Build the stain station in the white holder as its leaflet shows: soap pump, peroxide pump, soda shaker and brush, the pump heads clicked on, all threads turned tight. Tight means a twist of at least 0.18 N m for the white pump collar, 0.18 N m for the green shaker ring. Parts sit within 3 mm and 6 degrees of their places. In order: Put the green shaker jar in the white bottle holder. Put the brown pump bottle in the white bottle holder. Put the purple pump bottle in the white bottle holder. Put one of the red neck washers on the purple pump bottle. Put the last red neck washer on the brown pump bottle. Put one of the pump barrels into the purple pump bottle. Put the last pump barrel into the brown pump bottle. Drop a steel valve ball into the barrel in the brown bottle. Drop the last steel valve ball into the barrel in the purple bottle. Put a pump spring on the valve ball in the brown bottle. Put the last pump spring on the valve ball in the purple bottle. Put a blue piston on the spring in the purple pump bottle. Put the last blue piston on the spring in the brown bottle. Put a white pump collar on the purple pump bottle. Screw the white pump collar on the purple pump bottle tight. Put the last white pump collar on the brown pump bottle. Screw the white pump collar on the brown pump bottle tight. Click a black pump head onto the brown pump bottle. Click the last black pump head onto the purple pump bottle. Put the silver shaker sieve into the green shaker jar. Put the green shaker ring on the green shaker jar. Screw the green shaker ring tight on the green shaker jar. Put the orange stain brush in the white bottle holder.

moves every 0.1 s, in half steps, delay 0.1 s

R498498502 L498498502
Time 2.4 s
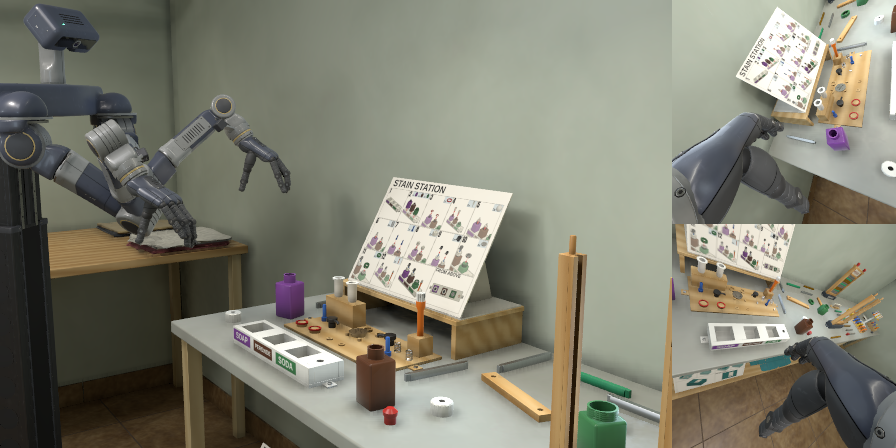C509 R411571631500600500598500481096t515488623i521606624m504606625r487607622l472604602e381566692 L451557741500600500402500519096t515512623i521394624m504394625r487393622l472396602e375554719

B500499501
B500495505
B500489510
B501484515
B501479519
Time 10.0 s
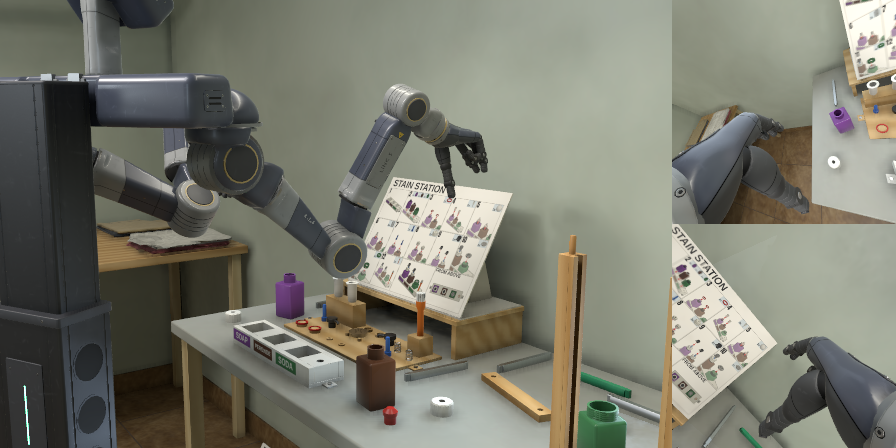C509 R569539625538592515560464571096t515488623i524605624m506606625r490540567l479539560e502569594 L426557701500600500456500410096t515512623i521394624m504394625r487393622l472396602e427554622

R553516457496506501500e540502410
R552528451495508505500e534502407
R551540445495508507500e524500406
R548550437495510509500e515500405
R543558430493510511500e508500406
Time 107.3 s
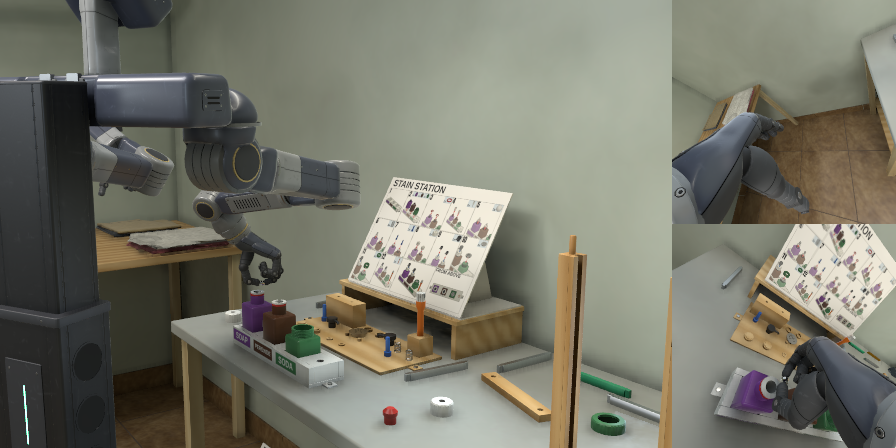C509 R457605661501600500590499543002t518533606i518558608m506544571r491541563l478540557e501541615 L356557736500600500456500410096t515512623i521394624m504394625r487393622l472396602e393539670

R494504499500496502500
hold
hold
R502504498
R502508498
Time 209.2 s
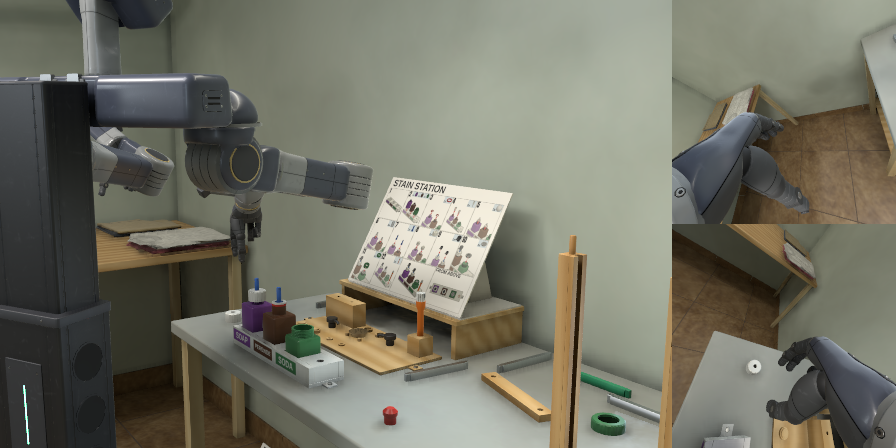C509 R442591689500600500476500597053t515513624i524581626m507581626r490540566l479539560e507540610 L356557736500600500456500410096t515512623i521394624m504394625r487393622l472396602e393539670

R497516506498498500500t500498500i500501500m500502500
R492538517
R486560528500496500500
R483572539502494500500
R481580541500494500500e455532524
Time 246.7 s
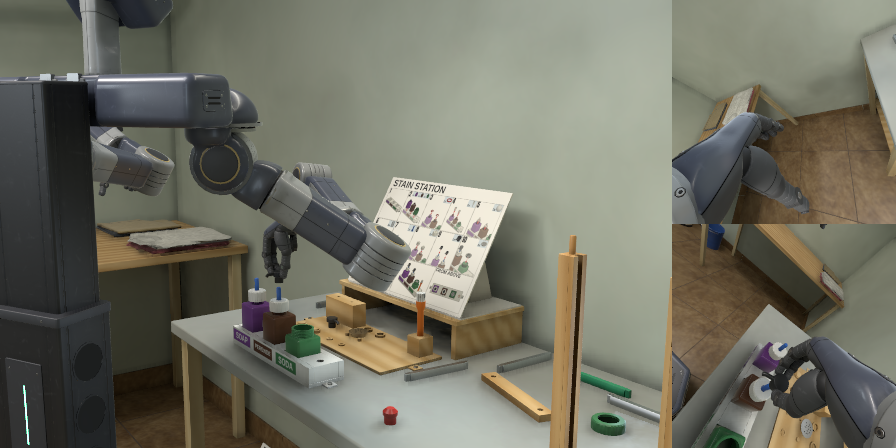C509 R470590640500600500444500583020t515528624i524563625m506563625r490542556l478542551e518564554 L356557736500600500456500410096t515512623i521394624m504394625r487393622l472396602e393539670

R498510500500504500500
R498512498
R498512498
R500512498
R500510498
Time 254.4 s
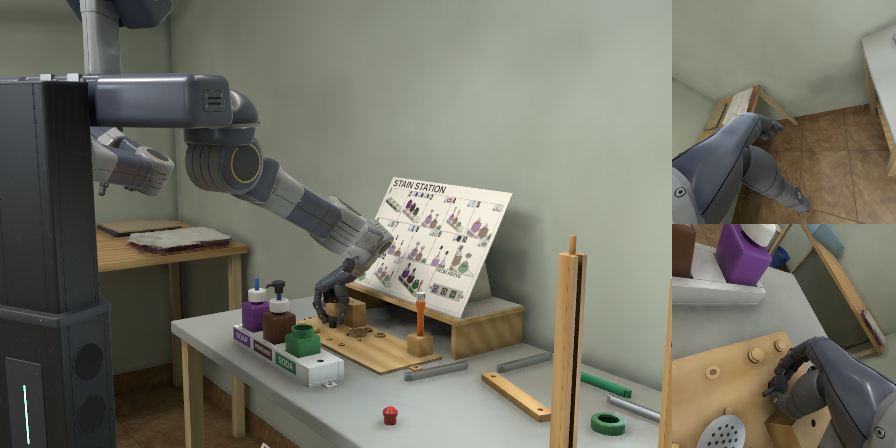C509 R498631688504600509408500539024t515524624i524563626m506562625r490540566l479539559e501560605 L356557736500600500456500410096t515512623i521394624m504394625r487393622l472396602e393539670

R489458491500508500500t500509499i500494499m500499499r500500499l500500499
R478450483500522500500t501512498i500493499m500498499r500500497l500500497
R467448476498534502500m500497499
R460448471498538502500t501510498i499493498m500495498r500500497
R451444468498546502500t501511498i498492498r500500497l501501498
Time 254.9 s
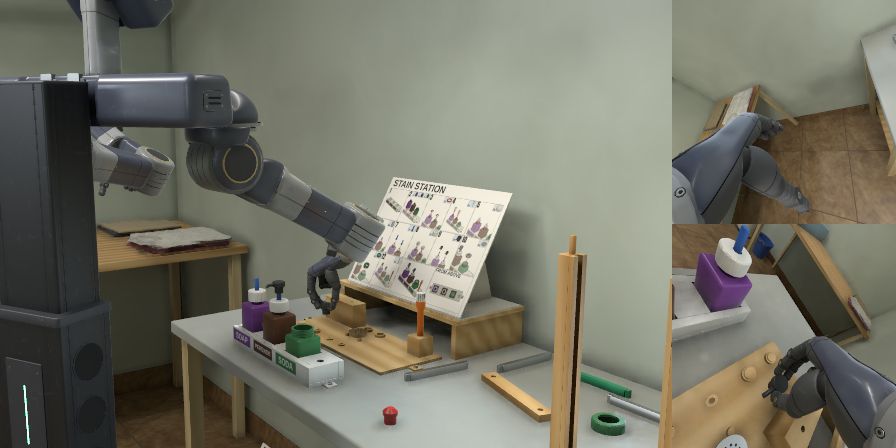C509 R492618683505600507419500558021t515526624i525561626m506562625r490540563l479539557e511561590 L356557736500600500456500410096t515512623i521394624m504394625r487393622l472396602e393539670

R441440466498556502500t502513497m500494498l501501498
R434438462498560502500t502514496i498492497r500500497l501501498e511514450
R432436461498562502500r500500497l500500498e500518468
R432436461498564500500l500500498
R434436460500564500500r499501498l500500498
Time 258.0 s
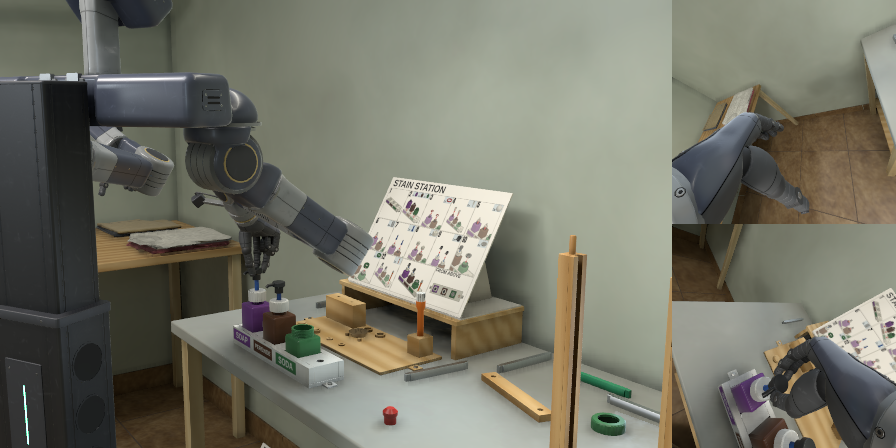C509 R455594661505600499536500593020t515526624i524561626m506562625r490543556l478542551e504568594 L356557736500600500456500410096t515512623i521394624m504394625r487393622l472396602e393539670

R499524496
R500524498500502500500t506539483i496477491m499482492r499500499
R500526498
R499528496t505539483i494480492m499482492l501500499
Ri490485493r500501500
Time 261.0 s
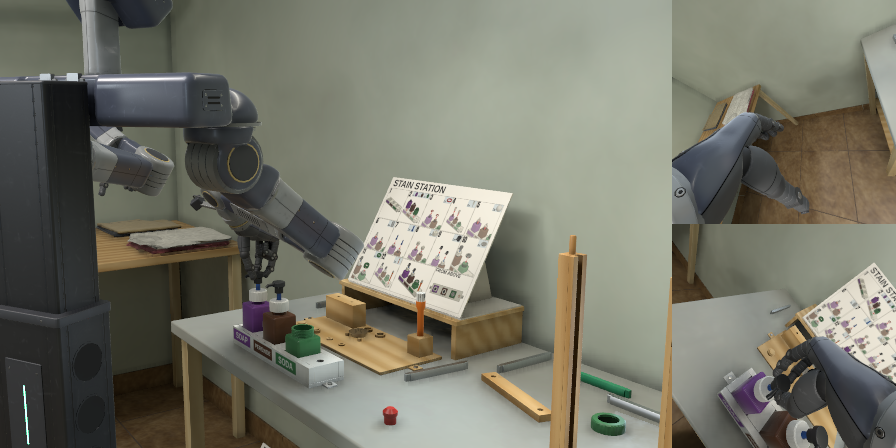C509 R455596661504600500556498583015t511529624i526558625m499560624r490543556l478542551e500570596 L356557736500600500456500410096t515512623i521394624m504394625r487393622l472396602e393539670

Rt498499500i501501500m502503501
R502498498500500500500t498498499i500502499m501504500
Rt499498499i500503499m501504500
Rt501495500i500509500m501507500r500499502l500499501
R500490498500498500500t504487501i499518500m502514500r500498503l500499503
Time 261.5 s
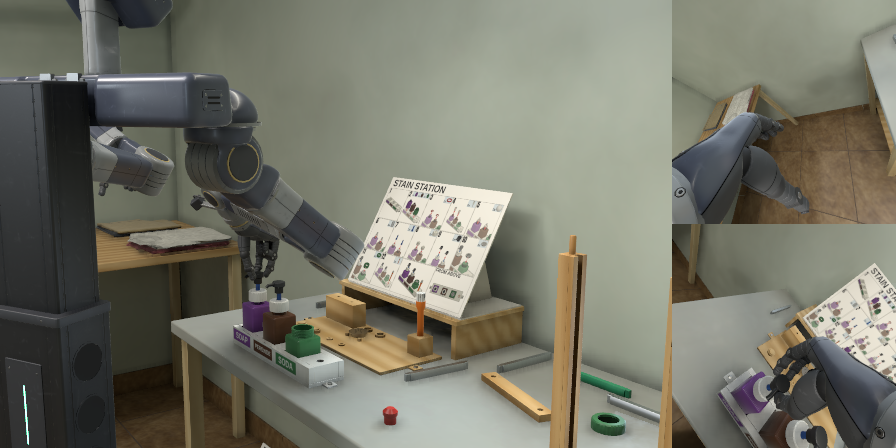C509 R455596661504600500555498583023t509526623i526562625m503566626r490543556l478542551e500570596 L356557736500600500456500410096t515512623i521394624m504394625r487393622l472396602e393539670

R502470498t505484501i499520500m502518500r500498507l500498506
R520462501500486502500t504488501i498514500m502512500r500500504l501499505e525480493
R555478507498462502500i498506500m502506500r500500503l501500502e556480448
R586504511498446502500t501499500r500500502l501500502e566490406
R594528512498442502500l500500502e554498394
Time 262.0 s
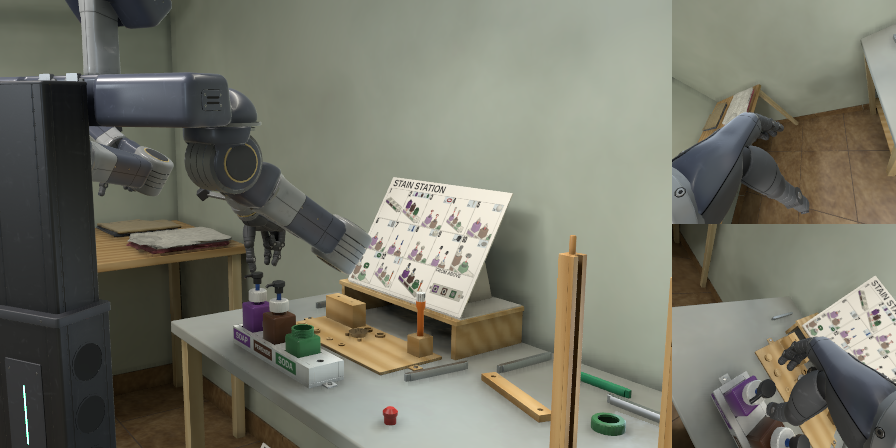C509 R461591663503600499543499590058t514510625i525583626m505583626r490542562l479540556e506567593 L355557736500600500456500410096t515512623i521394624m504394625r487393622l472396602e393539670

R592542512500442502500r500500502e539496402
R588548512500440502500r500500502l500500502
R589548514500440502500
R591548514501442504500r500499501
R591550514501444504500
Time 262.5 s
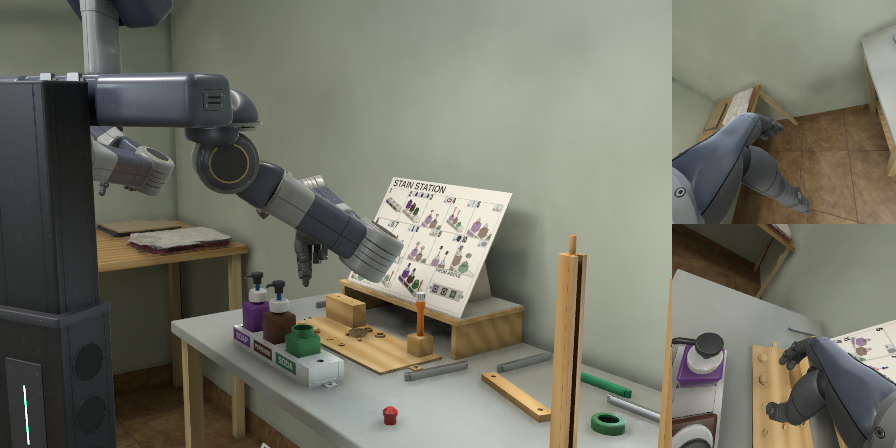C509 R485601667502600499489501599058t515510624i524583626m506583626r490541565l478539559e517564570 L356557736500600500456500410096t515512623i521394624m504394625r487393622l472396602e393539670

R589552514502444502500
R580556511502446502500
R572564510502450502500
R558564508502460500500
R533556504502476500500
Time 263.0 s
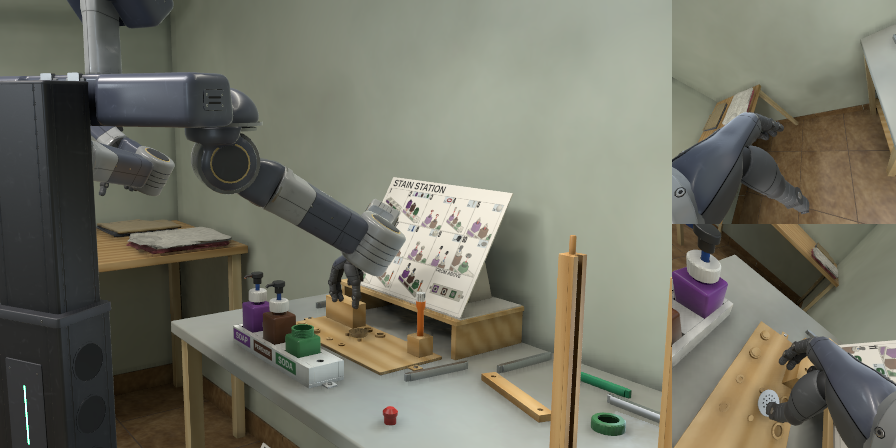C509 R508617671499600500443500582058t515510624i524583625m506583626r490540566l478539559e517563575 L356557736500600500456500410096t515512623i521394624m504394625r487393622l472396602e393539670

R514538498502488498500
R504516497
R500502498
hold
hold
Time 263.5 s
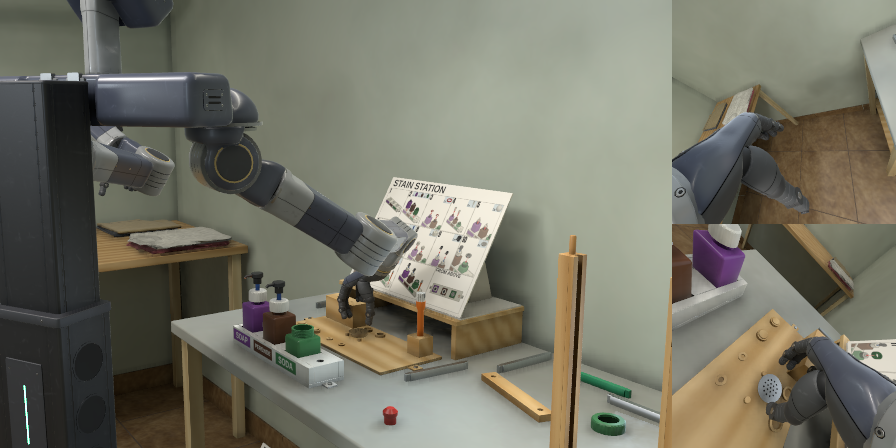C509 R513625672500600500433500575058t515510624i524583625m506583626r490540566l478539559e514564580 L356557736500600500456500410096t515512623i521394624m504394625r487393622l472396602e393539670

hold
hold
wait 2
R500514498
R502530498
R500532498
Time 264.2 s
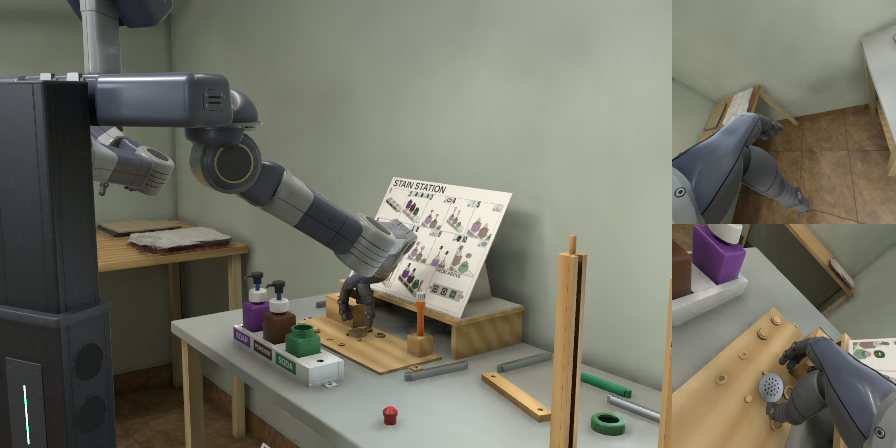C509 R513628672500600500433500575058t515510624i524583625m506583626r490540566l478539559e514564581 L356557736500600500456500410096t515512623i521394624m504394625r487393622l472396602e393539670

R500526498
R499516496
hold
hold
hold
R498500498t500505500i500495500m500495500
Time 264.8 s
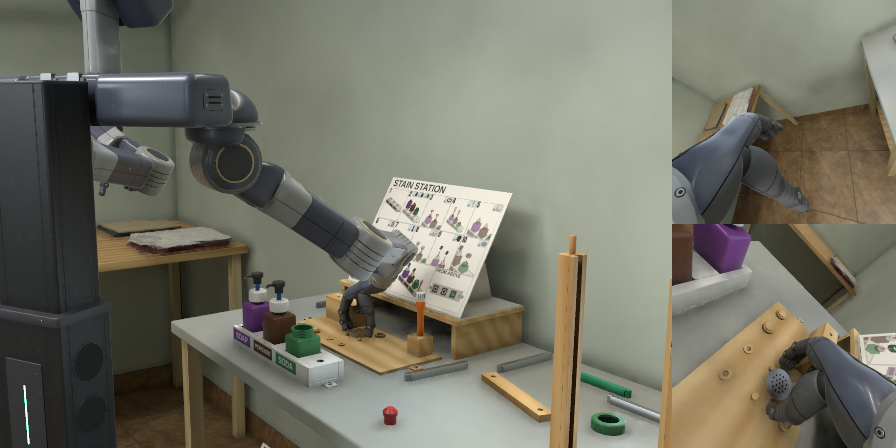C509 R514633672500600500433500575058t515510624i524583625m506583626r490540566l478539559e512566582 L356557736500600500456500410096t515512623i521394624m504394625r487393622l472396602e393539670

R498502498
Ri500495500m500494500
Rt500504500i500495500m500494500
Rt500504500i500495500m500494500
Rt500504500i500495500m500494500
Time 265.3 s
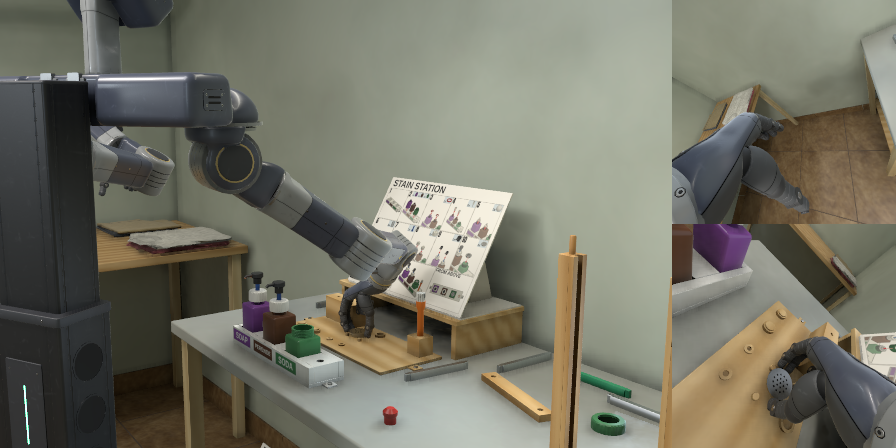C509 R514633672500600500433500575044t515516625i524575626m506575626r490540566l478539559e511566582 L356557736500600500456500410096t515512623i521394624m504394625r487393622l472396602e393539670

Rt500499500i500494500m500499500
Rt500503500i500499500m500498499
Rt501508499i499498499m500497498r500500499l501500499
R500494498t501514498i499497499m500495498r500500497l501500497
R497474496i499495499m500494499e512486498
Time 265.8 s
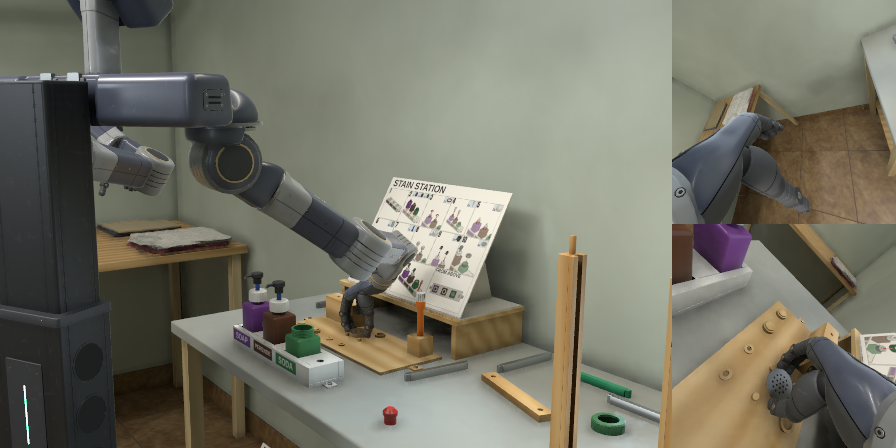C509 R513633672500600500433500575041t515517624i524574625m506573625r490540565l479539558e512566582 L356557736500600500456500410096t515512623i521394624m504394625r487393622l472396602e393539670

R495450491t501512498i499494499m500493499r500500497
R484430472500496500500r500500497l500500498
R471418451500490500500l500500498
R463420436500486500500t500512498r500500497l500501498e523488442
R456432425498484502500e518490439
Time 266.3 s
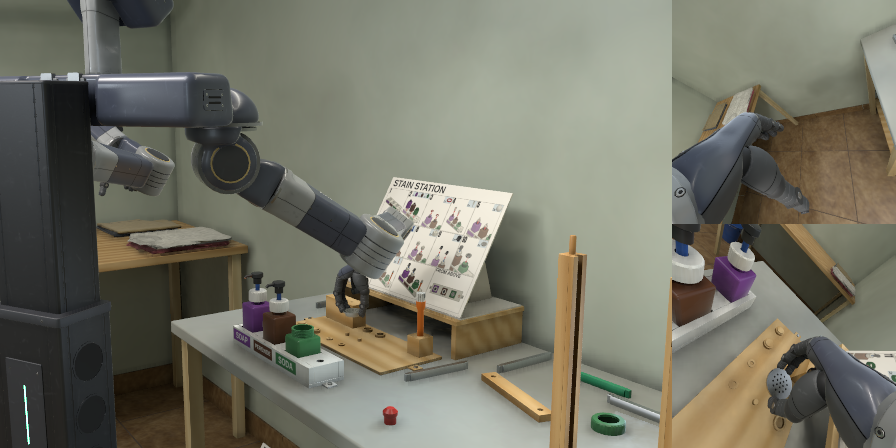C509 R508615663501600501429500570040t515518624i523573625m506573626r490540560l479540555e518563570 L356557736500600500456500410096t515512623i521394624m504394625r487393622l472396602e393539670

R451442420498482502500i500494499r500501497l500501498e510496438
R451446418500482500500e504498439
R448452416500482500500e500498441
R448458412498480502500r500501498l500501498e498500442
R446466410498480502500e492504443
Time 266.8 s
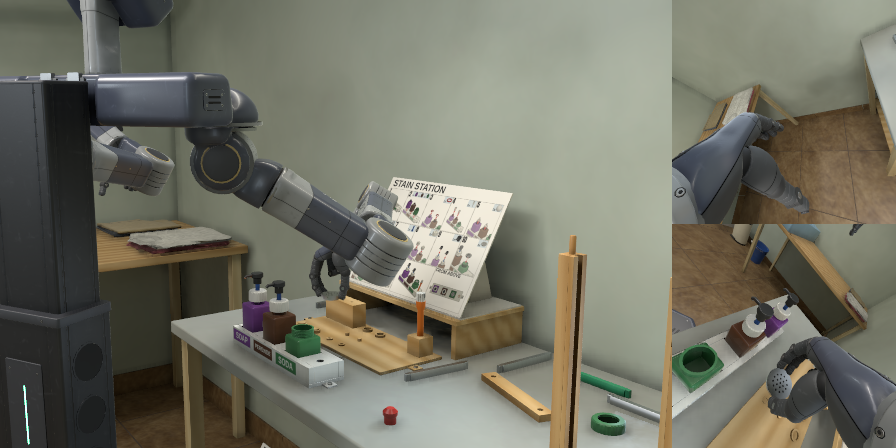C509 R497602643501600501419500559040t515518624i524573625m506573626r490541558l478541553e519562555 L356557736500600500456500410096t515512623i521394624m504394625r487393622l472396602e393539670

R445478408498480502500e486508441
R448508414498480502500r499502499e476518443
R454538427498484502500e467526446
R470550454500490500500
R487548480500494500500
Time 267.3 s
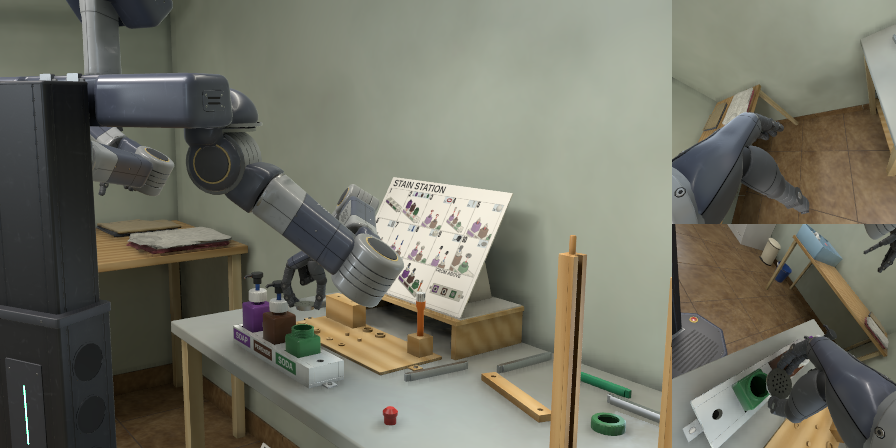C509 R483605620500600501411500545040t515518624i524573625m506573626r490543556l478542551e512567536 L356557735500600500456500410096t515512623i521394624m504394625r487393622l472396602e393539670

R497530494
hold
hold
hold
R497502496502500500500
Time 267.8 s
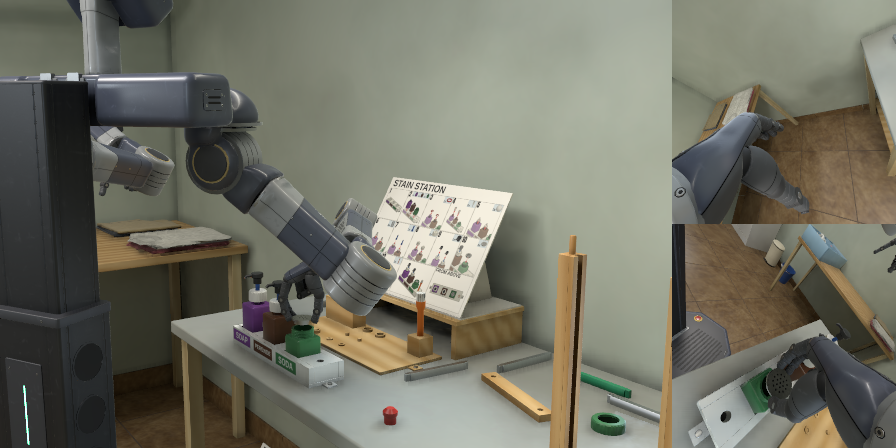C509 R483609620500600500410500544040t515518624i524573625m506573626r490543556l478542551e510569536 L356557736500600500456500410096t515512623i521394624m504394625r487393622l472396602e393539670

R499508496504500497500
R500514498
R498516498502500500500
R498514498
R500510498
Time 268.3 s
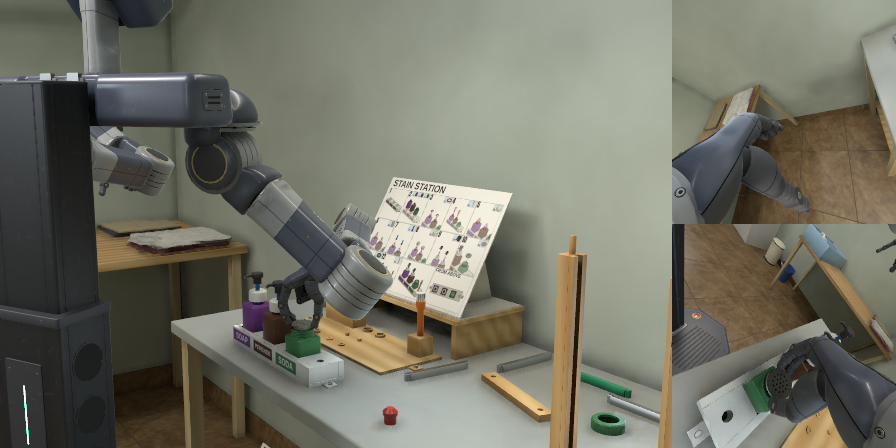C509 R483612620501600502410500544040t515518624i524573625m506573626r490543556l478542551e509570535 L356557736500600500456500410096t515512623i521394624m504394625r487393622l472396602e393539670

R500506498
hold
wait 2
Rt499506499i500497500m500497499
R500500500500498500500t501500500i500499500m500499500
R500500498500500500500t500499500i500502500m500502500
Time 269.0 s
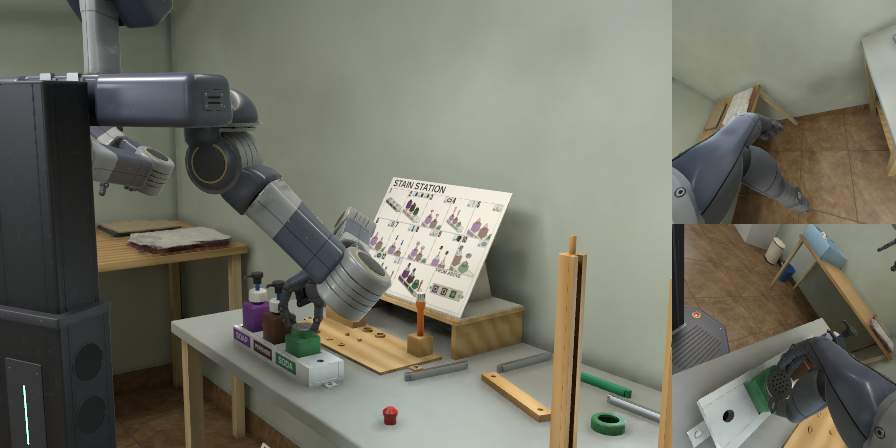C509 R483614620501600502410500543041t515517624i524573626m506573626r490543556l478542551e508571535 L356557736500600500456500410096t515512623i521394624m504394625r487393622l472396602e393539670

Rt500498500i500503500m500503500
R498498498t500497500i500504500m500504500
R498494498500498500500t500493500i500508500m500509500r500499502l500499501
R498472498t500495500m500507500r501496504l500500503
R500446498i499505500r500499505l500499504
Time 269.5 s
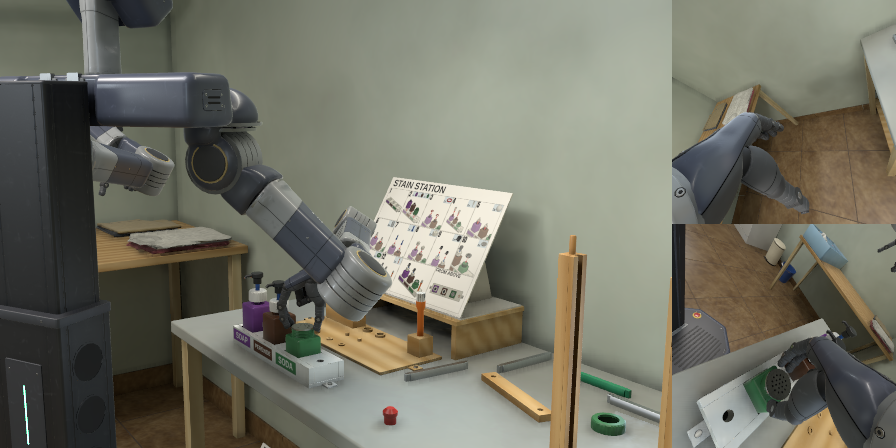C509 R483611620501600502410500543056t515511624i524581626m506582626r490542557l478541552e509570535 L356557736500600500456500410096t515512623i521394624m504394625r487393622l472396602e393539670

R500418500r500499503l501497504e532468512
R498402498r500501505l501498505e539458517
R498412498
R498436498
R500466498r500500502l500500502
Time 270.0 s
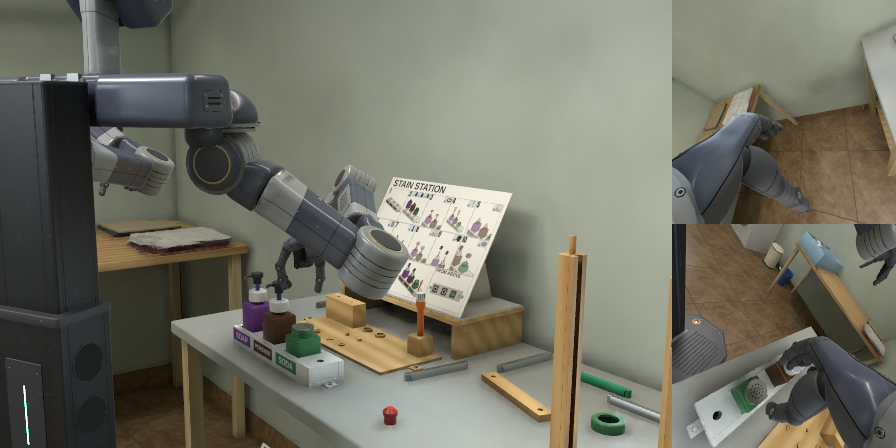C509 R483590620501600502410500543058t515510624i523583626m506583626r490541564l478539558e516562538 L356557736500600500456500410096t515512623i521394624m504394625r487393622l472396602e393539670

R500488498
Rr500499501
Rr500499501
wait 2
B498497500
B492487501
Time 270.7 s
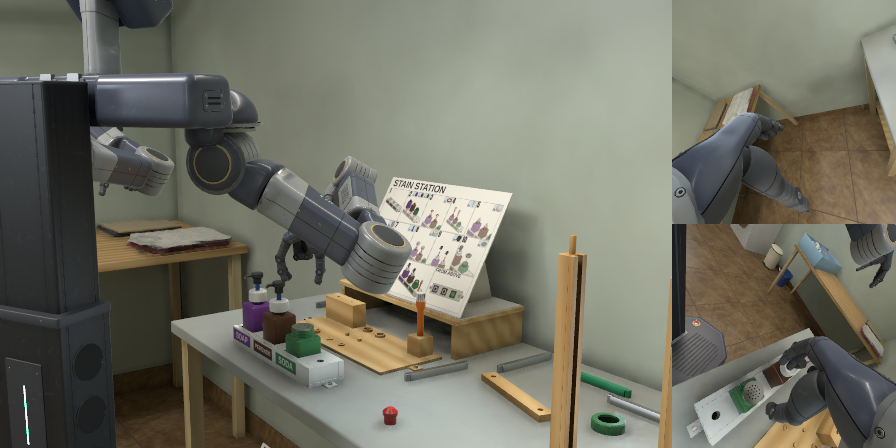C509 R483588620501600502410500543058t515510624i523583626m506583626r490540566l478539560e517561538 L356557736500600500456500410096t515512623i521394624m504394625r487393622l472396602e393539670

B485474501
L504492487502500500500 B478462502
L510488485 B473454502
B471451502
B473454502
